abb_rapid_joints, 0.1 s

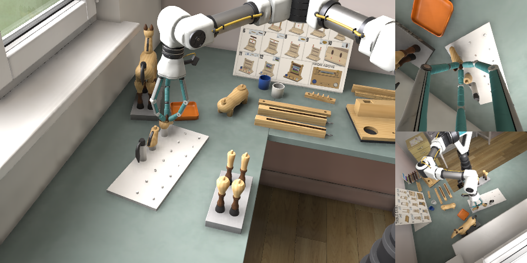R joints 101 46 -98 95 90 -80 -63, 679 -244 823, 7 4 -100, -39 92 1, 10, tips 0 -12 199, 10 5 199, -10 5 199. Torso joints 247. Base. Camera 366 727 1535, 17 -78 -60, -97 -25 5
MoveAbsJ [101.4,45.9,-98.0,95.4,90.4,-80.2,-63.3], vmax, fine, tool0;
g_MoveTo 9.8;
Set_thumb [0.0,-11.7,199.2];
Set_index [9.9,4.8,199.0];
Set_middle [-9.9,5.1,199.3];
Set_torso [246.6];
Set_base [0.0,0.0,0.0];

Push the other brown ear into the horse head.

MoveAbsJ [101.0,45.9,-98.0,95.6,90.2,-79.8,-63.2], vmax, fine, tool0;
g_MoveTo 0.0;
Set_thumb [0.0,-9.5,198.5];
Set_index [7.4,3.3,198.0];
Set_middle [-6.9,2.8,198.3];
Set_base [-0.1,0.2,0.0];
